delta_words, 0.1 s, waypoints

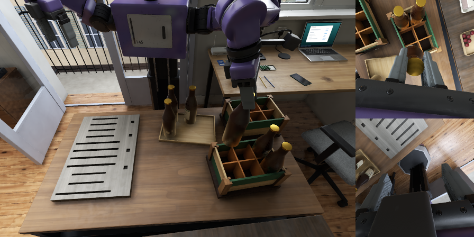R -391 257 585, 0 100 0, -90 0 43, 94. L 188 308 338, 34 93 -15, -40 0 -92, 28. Base. Camera 669, 0 75 66, 100 0 0

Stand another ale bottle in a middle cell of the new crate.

R right 0 ccw 1 L right 57 down 5 near 58 tipaway 0 close 28
